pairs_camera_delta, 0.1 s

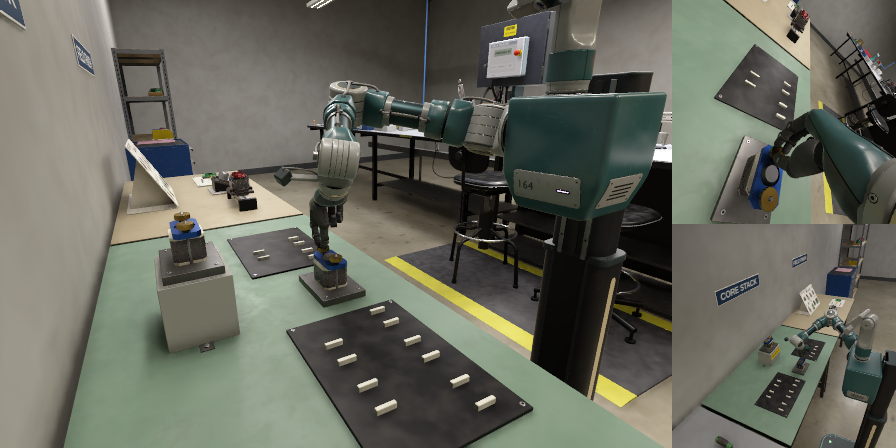R -29 37 839, 4 95 32, -26 -30 92, 6, tips 16 36 124, 24 58 126, 6 56 126, -10 40 66, -21 39 60. Base. Camera 390, -3 -95 -31

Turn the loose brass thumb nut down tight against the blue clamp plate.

position x=+1 y=-2 z=-1 rotation rx=-1.1 ry=-19.3 rz=-6.2 grip=+1 thumb thumb_x=+0 thumb_y=-1 thumb_z=+0 index index_x=-1 index_y=-3 index_z=-1 middle middle_x=+0 middle_y=+3 middle_z=+2 ring ring_x=+0 ring_y=+0 ring_z=-1 little little_x=+0 little_y=+0 little_z=+0 | base forward=+0 left=+0 turn_left=+0.0
